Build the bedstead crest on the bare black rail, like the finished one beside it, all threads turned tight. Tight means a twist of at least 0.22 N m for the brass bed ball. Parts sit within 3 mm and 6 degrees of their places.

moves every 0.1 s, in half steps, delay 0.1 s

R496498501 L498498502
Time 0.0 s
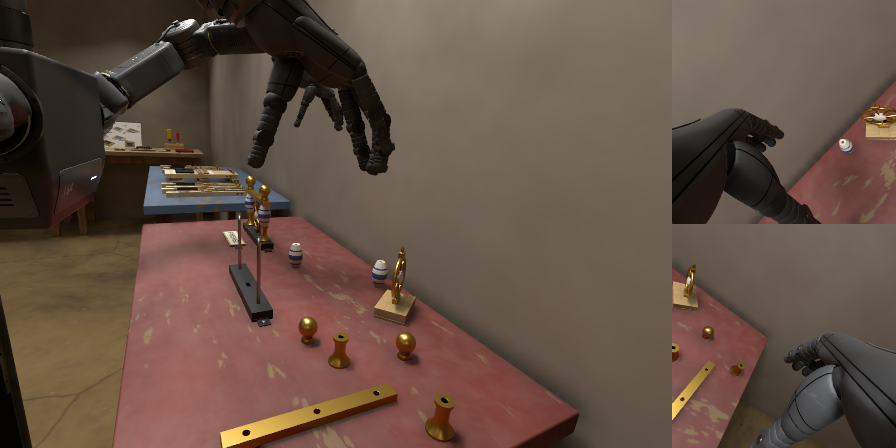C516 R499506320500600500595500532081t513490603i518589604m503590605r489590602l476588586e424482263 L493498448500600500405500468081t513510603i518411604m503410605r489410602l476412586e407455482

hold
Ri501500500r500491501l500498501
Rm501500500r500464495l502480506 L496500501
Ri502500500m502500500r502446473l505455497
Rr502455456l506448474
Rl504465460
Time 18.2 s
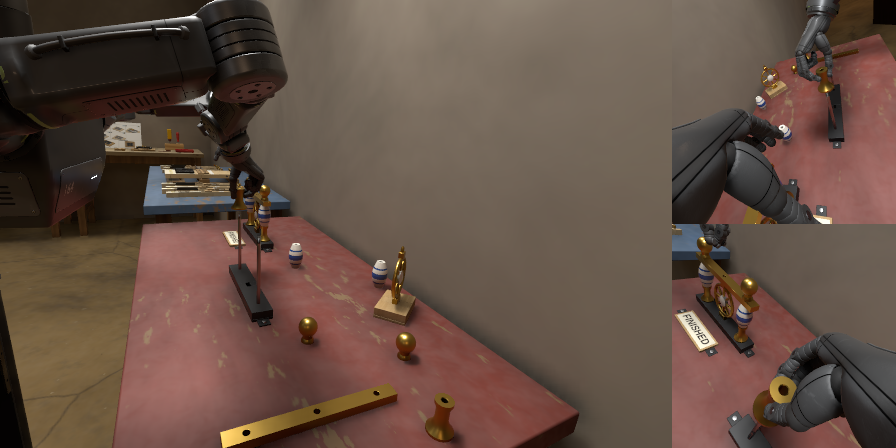C516 R447542452470594516563507577013t512525605i519550602m504551599r491534555l482532550e473480358 L423527508485595474414500552081t513510603i518411604m503410605r489410602l476412586e342493506

R499506496
R501512494
R501516494
R501514496
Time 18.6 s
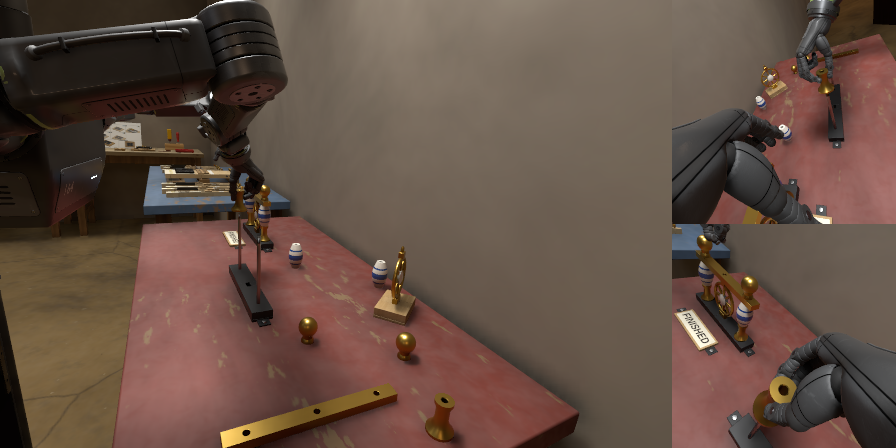C516 R447543452470594516563507577013t512525605i519550602m504551599r491534555l482532550e473481358 L423527508485595474414500551081t513510603i518411604m503410605r489410602l476412586e342493506

R499512496
R498512498
R498510498
R498508498
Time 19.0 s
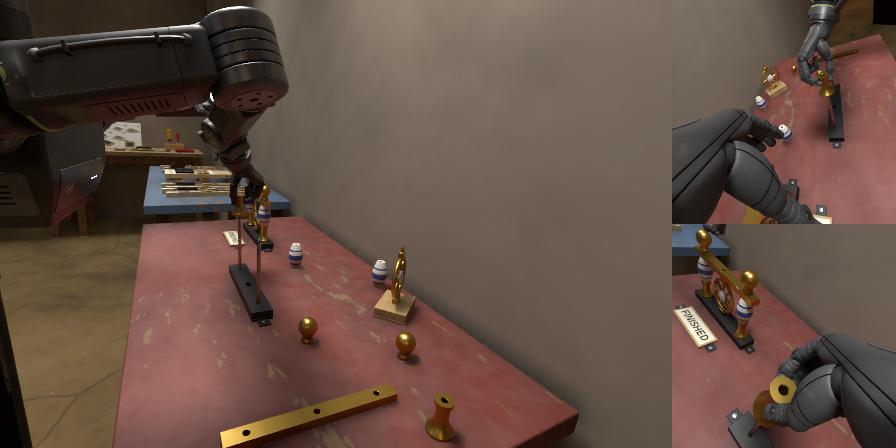C516 R447546451470594516563507577013t512525605i519550602m504551599r491534555l482532550e473482358 L423527508485595474414500552081t513510603i518411604m503410605r489410602l476412586e342493506

hold
R499502496
hold
hold
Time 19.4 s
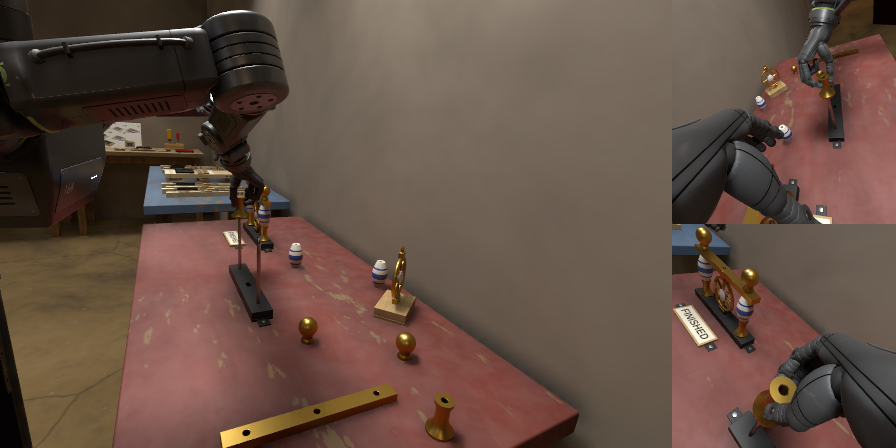C516 R447547451470594516563507577013t512525605i519550602m504551599r491534555l482532550e473483358 L423527508485595474414500552081t513510603i518411604m503410605r489410602l476412586e342493506

hold
R498510498
R498522498
R498536498
R498544498498500498500
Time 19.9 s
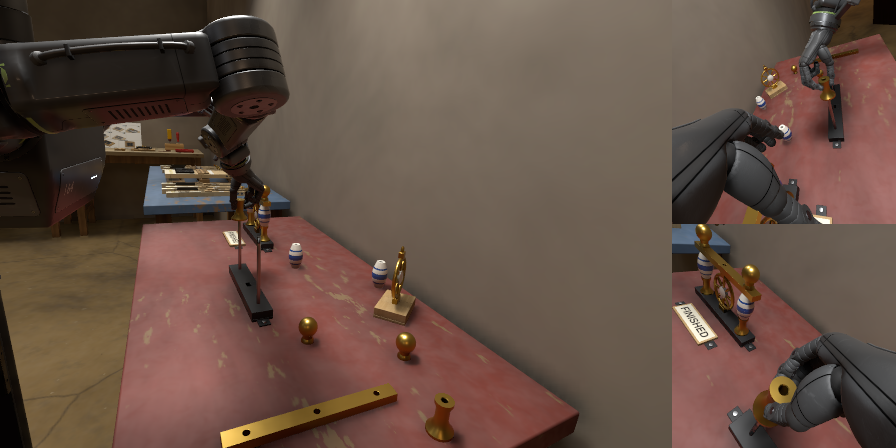C516 R447549451470594516563507577013t512525605i519550602m504551599r491534555l482532550e474484359 L423527508485595474414500552081t513510603i518411604m503410605r489410602l476412586e342493506

R498552498500500500500e502532511
R500560498502500502500e502542512
R500570498505500505500e505550505
R501578496505500505500
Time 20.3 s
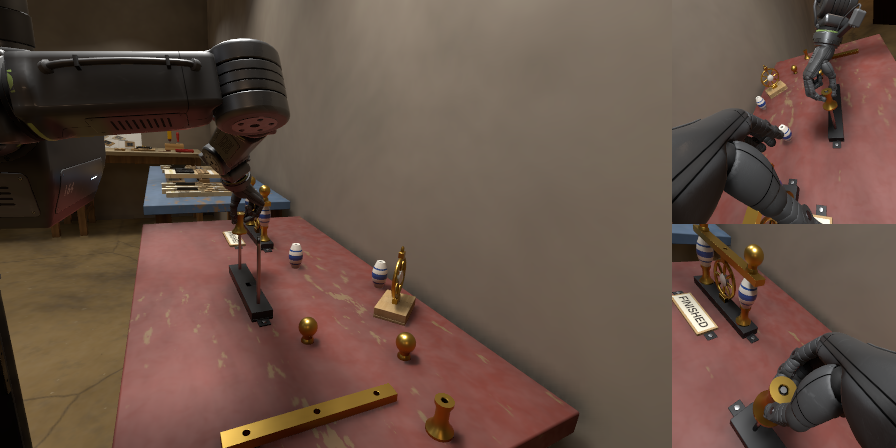C516 R448559452470594516563507577013t512525605i519550602m504551599r491534555l482532550e474490360 L423527508485595474414500552081t513510603i518411604m503410605r489410602l476412586e342493506

R499586496505500505500
R499586496
R498578498
R498564498
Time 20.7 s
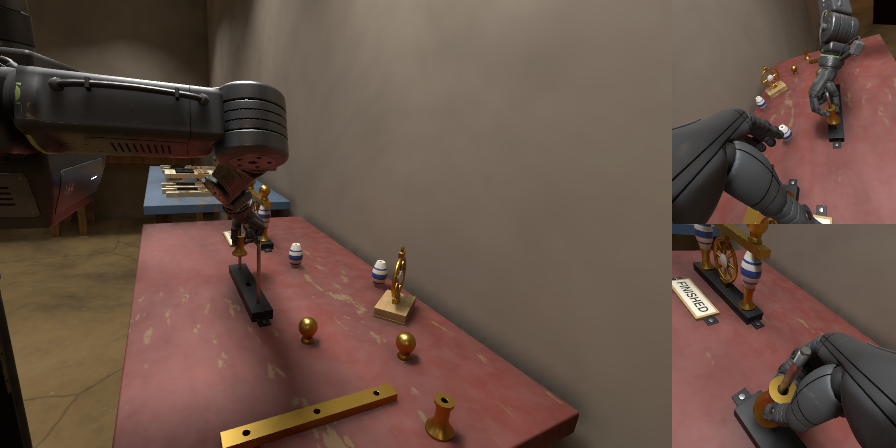C516 R448574452467593518563507577014t512524605i519550602m504551599r491534555l482532550e475502360 L423527508485595474414500552081t513510603i518411604m503410605r489410602l476412586e342493506

R498548498e494534509
R498532498
R498516498
hold
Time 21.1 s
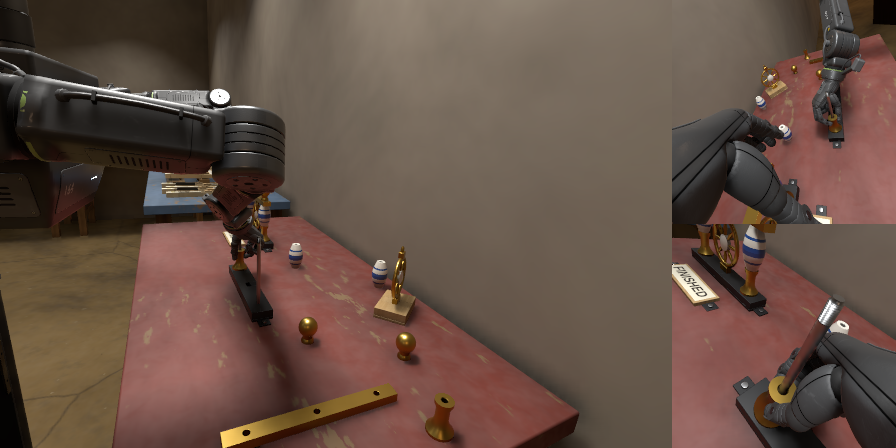C516 R448582452467593518563507577014t512524605i519550602m504550599r491534555l482532550e474509361 L423527508485595474414500552081t513510603i518411604m503410605r489410602l476412586e342493506

hold
Rt501504499
Rt502507498
Rt502510498
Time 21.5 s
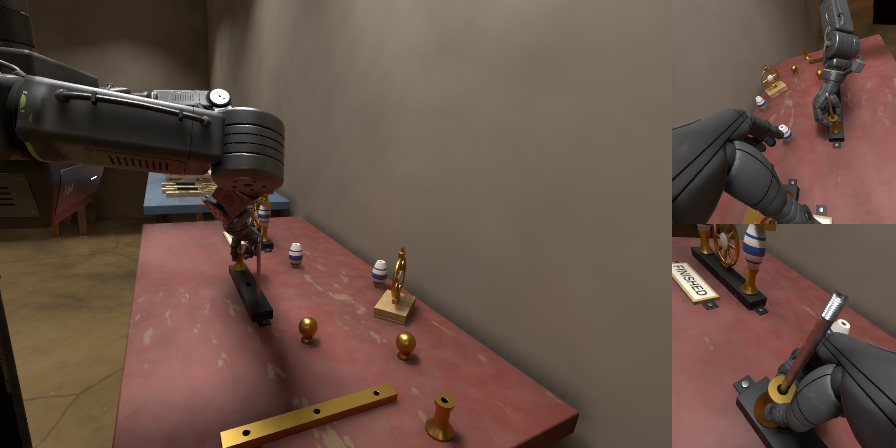C516 R447582452467593519563507577014t512524605i519550602m504550599r491534555l482532550e474509361 L423527508485595474414500552081t513510603i518411604m503410605r489410602l476412586e342493506

Rt501505499i500499500m500498500
Rt499500500i500499500m500500501
R498500498t499498500i500501500m500501500
Rt499498500i500502500m500502500
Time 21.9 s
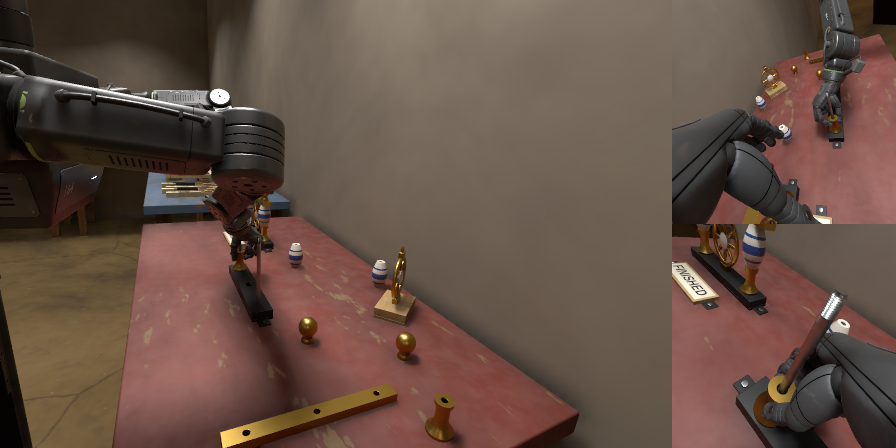C516 R448582452467593519563507577014t513524605i519551603m504551600r491534555l482532550e474509361 L423527508485595474414500552081t513510603i518411604m503410605r489410602l476412586e342493506

Rt499497500i500503500m500503500
Rt499497500i500503500m500503500
R501492496t500489499i500511502m500511503
R505480495t500488499i501515502m501516504
R512456490i501513502m501514504
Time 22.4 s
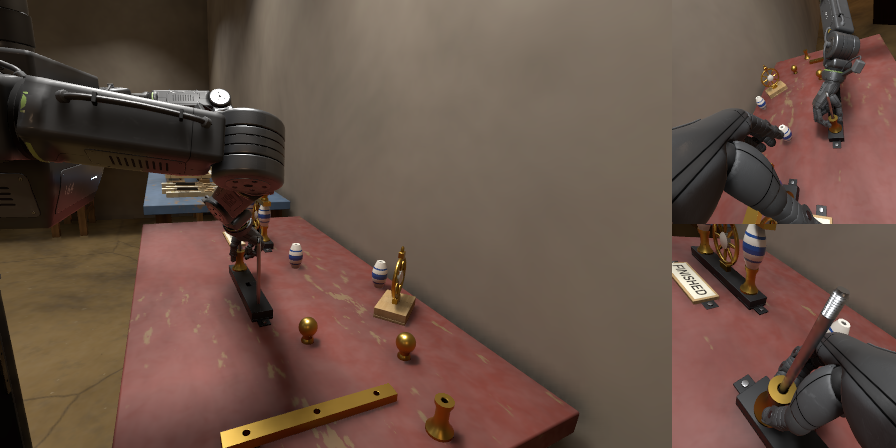C516 R448582452467593519563507577024t512519605i519556603m504555600r491534555l482532550e474509361 L423527508485595474414500552081t513510603i518411604m503410605r489410602l476412586e342493506

R521426481i500506501m501507503
R534406467500502500500t501499500i500502501e513420460
R545398449500506500500e514414438 Le506500503
R556402432502508500500e514418417
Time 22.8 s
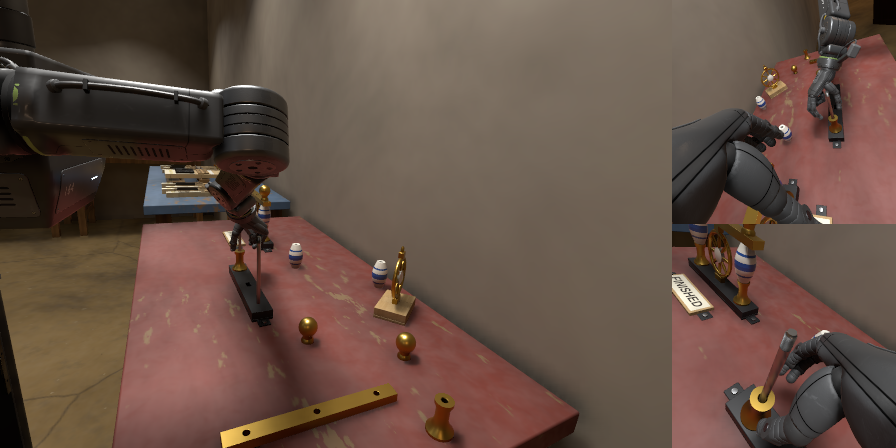C516 R451572449467593519563507577046t512510604i520568605m505568605r491534555l482532550e476501357 L423527508485595474414500552081t513510603i518411604m503410605r489410602l476412586e342493506

R562404421502510500500e507420406
R565410415502510500500
R567414412502510500500
R572422409502512500500
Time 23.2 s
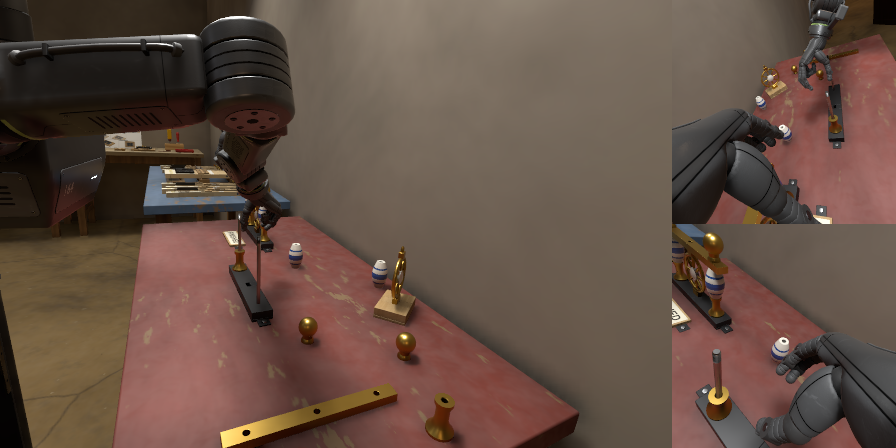C516 R461556437468592522568506573046t513510604i520568606m505568605r491534555l482532550e478487341 L423527508485595474414500551081t513510603i518411604m503410605r489410602l476412586e342493506

R577432403502512500500e482456390
R580446398502514500500e476466389
R582462394502514500500
R585476392502514500500
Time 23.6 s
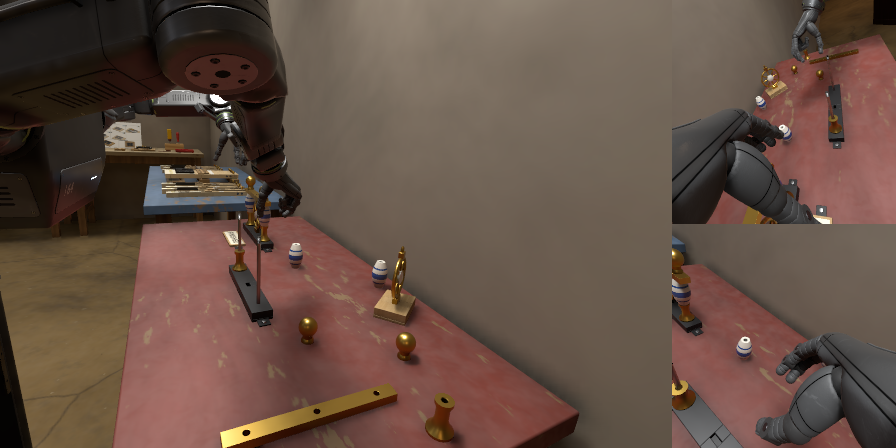C516 R474544421470592525573505568046t513510604i520568606m505568605r491534555l482532550e475479322 L423527508485595474414500551081t513510603i518411604m503410605r489410602l476412586e342493506

R587486391502514500500
R587494391502514500500 L498498498
R587498389500516498500e465520415
R587500389500516498500e464520423
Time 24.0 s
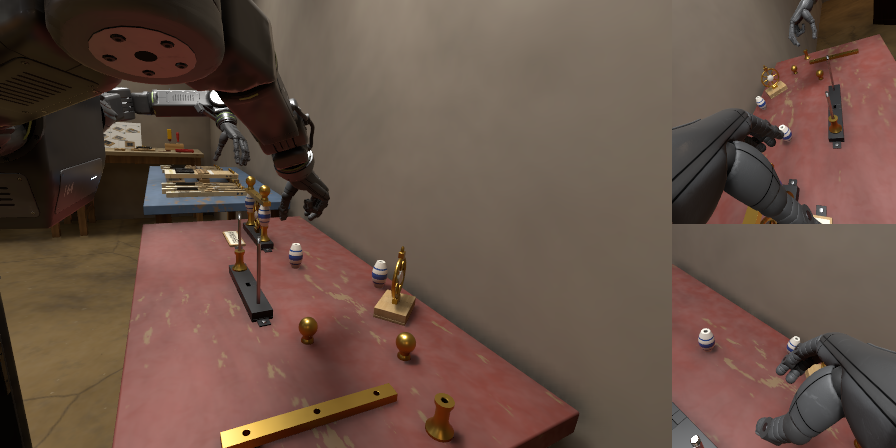C516 R489540403472591529578504562046t513510604i520568606m505568605r491534555l482532550e470481303 L423527508485595474414500551081t513510603i518411604m503410605r489410602l476412586e342493506

R587500391502516498500e465522431
R585500390502516500500
R585500390502514500500
R585502390502514498500
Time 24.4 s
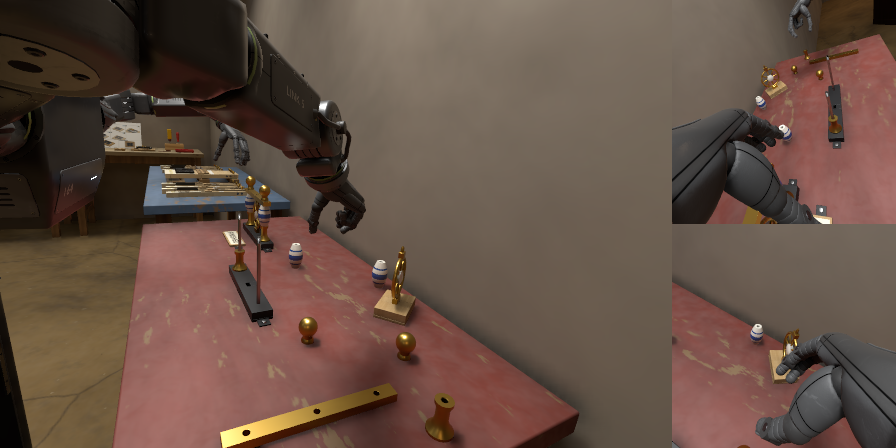C516 R505540385475591533584503555046t513510604i520568606m505568605r491534555l482532550e464485291 L423527508485595474414500551081t513510603i518411604m503410605r489410602l476412586e342493506

R587506391502514498500
R585518392500516498500e484524475
R582528394500516498500e490522484
R580542398502514498500e494526489
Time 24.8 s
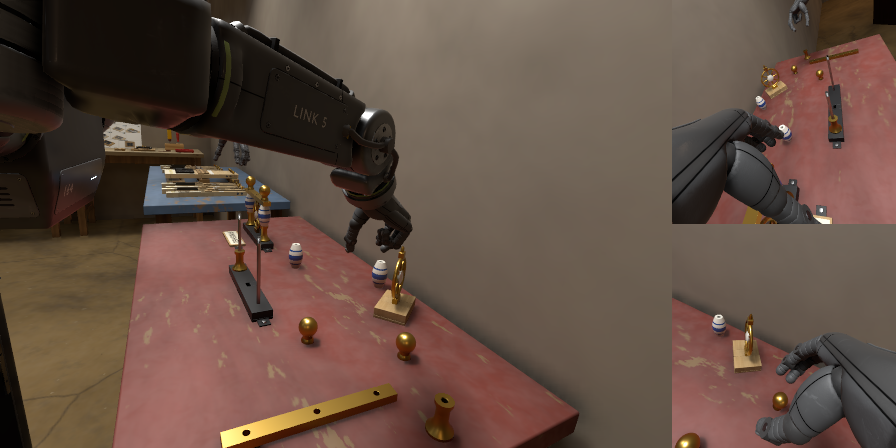C516 R520542366478591536588502547046t513510604i520568606m505568605r491534555l482532550e460491284 L423527508485595474414500551081t513510603i518411604m503410605r489410602l476412586e342493506

R577554401502514498500
R575568405500514498500
R572578410500512498500
R567582416500512498500
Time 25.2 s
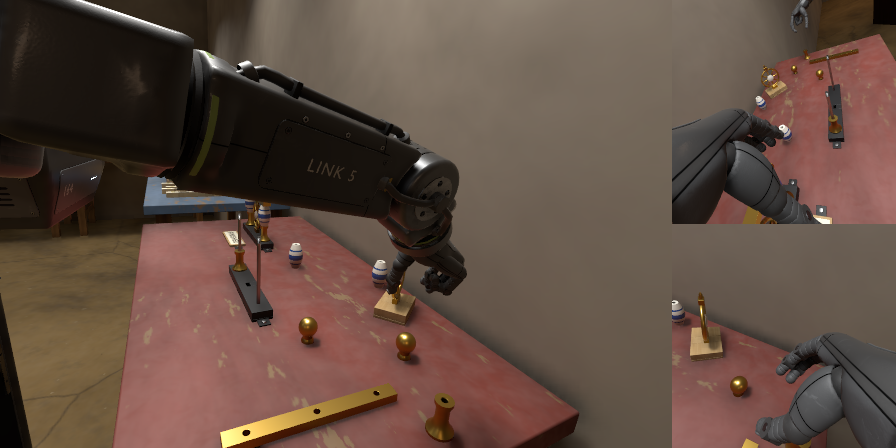C516 R534550350482590539592501540046t513510604i520568606m505568605r491534555l482532550e459496282 L423527508485595474414500551081t513510603i518411604m503410605r489410602l476412586e342493506

R564584421500512498500
R552582434500510498500
R536580455
R520572477500504498500
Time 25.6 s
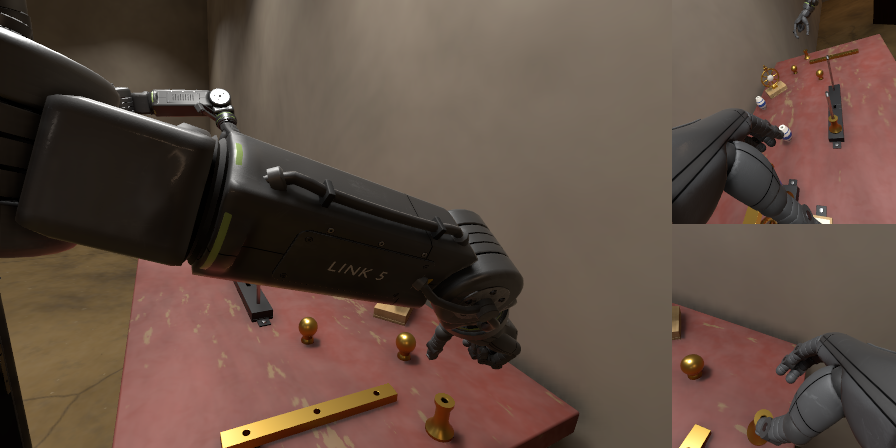C516 R545564336484590541594501534046t513510604i520568606m505568605r491534555l482532550e463505286 L423527508485596474414500551081t513510603i518411604m503410605r489410602l476412586e342493506

R507558493
R500540502e510514516
Re507504509
hold
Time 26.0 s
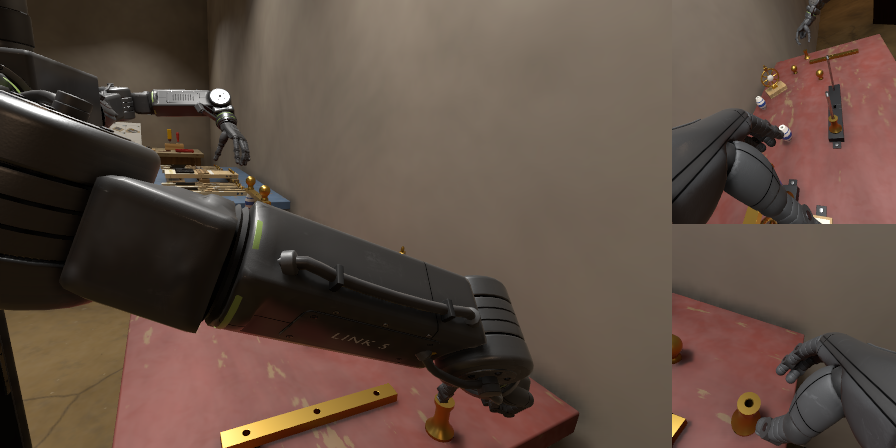C516 R548575333485590541595500533046t513510604i520568606m505568605r491534555l482532550e465511289 L423527508485595474414500552081t513510603i518411604m503410605r489410602l476412586e342493506

hold
hold
hold
R498506502
R495514507
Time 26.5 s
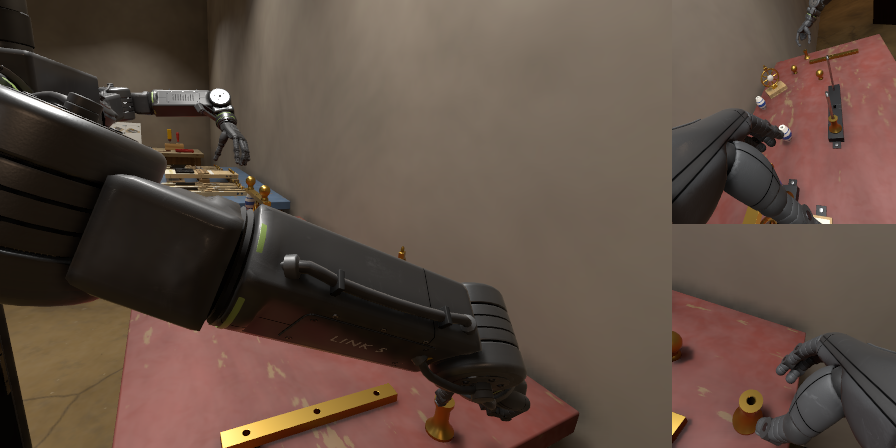C516 R548576333486590541595500532046t513510604i520568606m505568605r491534555l482532550e465511290 L423527508485595474414500552081t513510603i518411604m503410605r489410602l476412586e342493506

R492526513
R491536519
R490542521
R490542521
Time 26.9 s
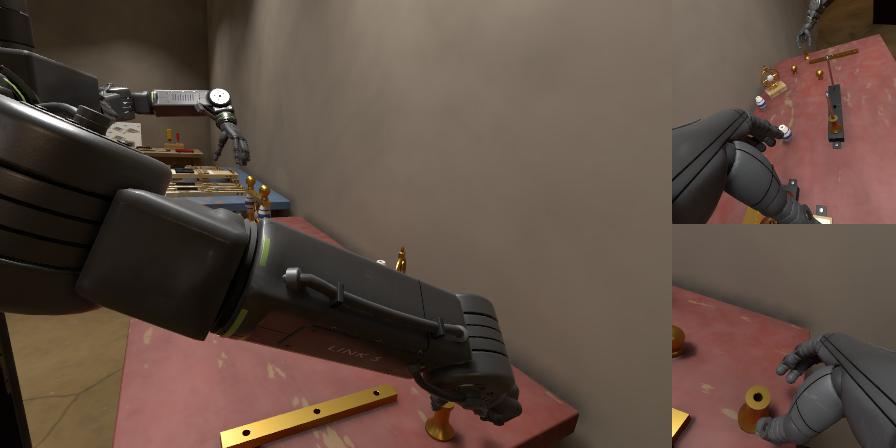C516 R547580335486590541595500533046t513510604i520568606m505568605r491534555l482532550e465513291 L423527508485595474414500552081t513510603i518411604m503410605r489410602l476412586e342493506

R493536517
R494528511
R495516507
hold
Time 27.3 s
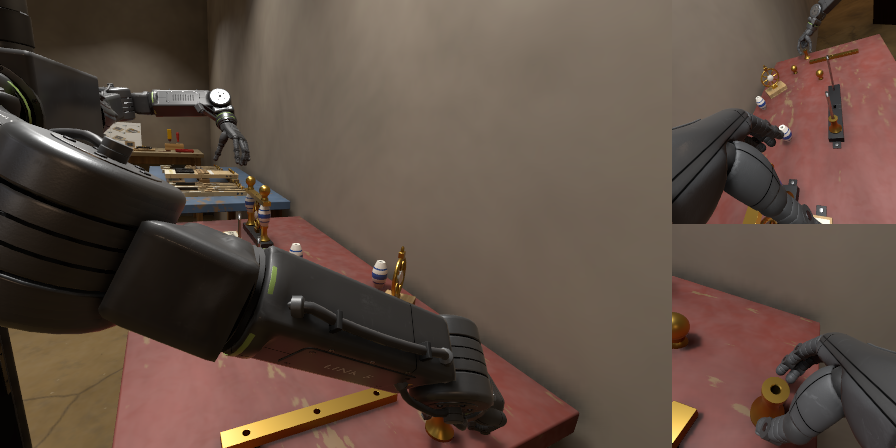C516 R546587339486590541595500533046t513510604i520568606m505568605r491534555l482532550e466516293 L423527508485595474414500552081t513510603i518411604m503410605r489410602l476412586e342493506

hold
hold
Rt500507500i498495500m498497500
Rt498508500i499498500m498498501
